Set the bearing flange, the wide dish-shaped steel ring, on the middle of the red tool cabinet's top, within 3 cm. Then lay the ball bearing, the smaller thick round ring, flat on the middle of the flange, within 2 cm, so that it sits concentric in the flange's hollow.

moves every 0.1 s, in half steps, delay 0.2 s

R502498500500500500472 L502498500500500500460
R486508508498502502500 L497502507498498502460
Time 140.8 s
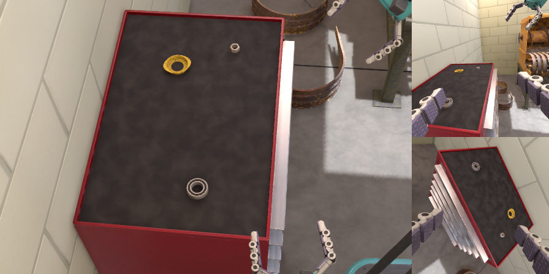C557 R565769484433573486441459569116e678691421 L528794386491507599599487509116e584712339

R463524522494508501500 L486510518494492501460
R432544536489512502500 L471522535487488502463
R409560550485516501500 L458532549482482501500
R396568555485518503500 L448540557477478502500
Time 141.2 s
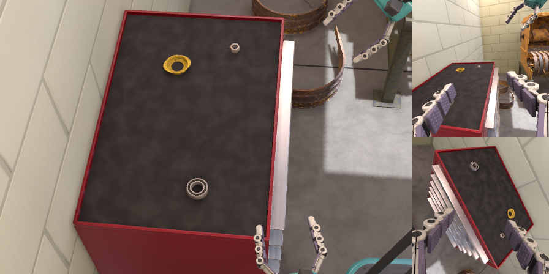C557 R560772487432572486443461572088e673687428 L526795388488510599598488513075e584712340

R389572558483520503500 L446544561477476502500
R389574556483522503500 L446544561476476499500
R389574556483522503500 L446544561476476499500
R388574556483520503500 L444544561476476497500
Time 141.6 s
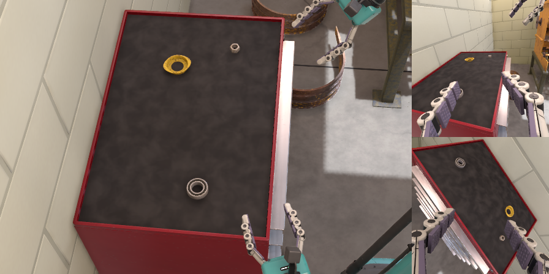C557 R542784496430570486452467581088e651683449 L517803398477521595596491526075e583711347

R388574556483520503500 L444544561476474497500
R388574556483520503500 L444544561476474497500
R388574556483520503500 L443544562476474496500
R389574556483520503500 L444544561476476496500
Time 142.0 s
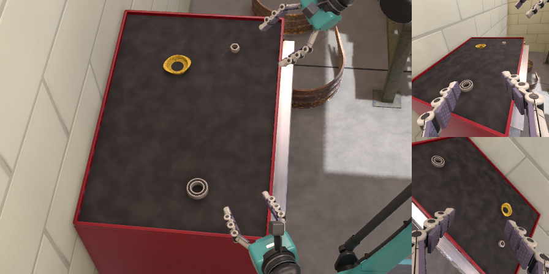C557 R523796505427567488462475589088e629688466 L507811408465534587592494539075e582711355

R388574556483520503500 L446542557476478496500
R388572556483520503500 L449540553479478494500
R388572556483520503500 L454536548481480494500
R392570553483518505500 L459532545483482495500
